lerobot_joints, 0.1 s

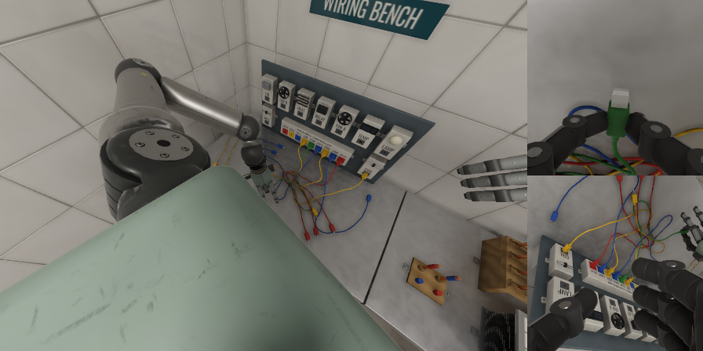R joints 131 41 -108 109 -58 37 22, 503 -73 1298, 5 44 -89, -87 46 18, 27, tips 0 -23 145, 23 21 146, 0 21 146, -23 21 146. L joints 60 82 -95 130 -53 -26 14, 341 332 911, 16 -10 -98, 40 91 -3, 9, tips 0 16 144, 23 -86 141, 0 -11 146, -23 -78 145. Torso joints 858. Base. Camera 99 55 1571, 35 42 -84, 77 -64 0
{"right_j1.pos": 130.8, "right_j2.pos": 40.5, "right_j3.pos": -108.2, "right_j4.pos": 109.4, "right_j5.pos": -57.8, "right_j6.pos": 36.5, "right_j7.pos": 22.4, "right_grip.pos": 21, "right_thumb_x.pos": 0.0, "right_thumb_y.pos": -23.1, "right_thumb_z.pos": 144.8, "right_index_x.pos": 23.0, "right_index_y.pos": 21.5, "right_index_z.pos": 146.3, "right_middle_x.pos": 0.0, "right_middle_y.pos": 21.5, "right_middle_z.pos": 146.3, "right_ring_x.pos": -23.0, "right_ring_y.pos": 21.5, "right_ring_z.pos": 146.3, "left_j1.pos": 60.4, "left_j2.pos": 82.0, "left_j3.pos": -94.6, "left_j4.pos": 129.9, "left_j5.pos": -53.3, "left_j6.pos": -25.7, "left_j7.pos": 14.0, "left_grip.pos": 7, "left_thumb_x.pos": 0.0, "left_thumb_y.pos": 15.9, "left_thumb_z.pos": 144.1, "left_index_x.pos": 23.0, "left_index_y.pos": -86.2, "left_index_z.pos": 141.4, "left_middle_x.pos": 0.0, "left_middle_y.pos": -10.9, "left_middle_z.pos": 146.2, "left_ring_x.pos": -23.0, "left_ring_y.pos": -78.1, "left_ring_z.pos": 145.0, "t1.pos": 857.6, "forward.pos": 0.0, "left.pos": 0.0, "turn_left.pos": 0.0}

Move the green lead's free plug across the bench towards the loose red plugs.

{"right_j1.pos": 130.7, "right_j2.pos": 40.5, "right_j3.pos": -108.2, "right_j4.pos": 109.4, "right_j5.pos": -57.8, "right_j6.pos": 36.5, "right_j7.pos": 22.4, "right_grip.pos": 21, "right_thumb_x.pos": 0.0, "right_thumb_y.pos": -23.0, "right_thumb_z.pos": 144.4, "right_index_x.pos": 23.0, "right_index_y.pos": 21.6, "right_index_z.pos": 146.3, "right_middle_x.pos": 0.0, "right_middle_y.pos": 21.6, "right_middle_z.pos": 146.3, "right_ring_x.pos": -23.0, "right_ring_y.pos": 21.6, "right_ring_z.pos": 146.3, "left_j1.pos": 57.5, "left_j2.pos": 76.9, "left_j3.pos": -95.7, "left_j4.pos": 136.0, "left_j5.pos": -55.7, "left_j6.pos": -37.3, "left_j7.pos": 38.9, "left_grip.pos": 0, "left_thumb_x.pos": 0.0, "left_thumb_y.pos": -17.1, "left_thumb_z.pos": 124.1, "left_index_x.pos": 23.0, "left_index_y.pos": -83.5, "left_index_z.pos": 142.9, "left_middle_x.pos": 0.0, "left_middle_y.pos": 36.1, "left_middle_z.pos": 108.2, "left_ring_x.pos": -23.0, "left_ring_y.pos": -77.6, "left_ring_z.pos": 145.3, "t1.pos": 857.5, "forward.pos": 0.0, "left.pos": 0.0, "turn_left.pos": 0.0}
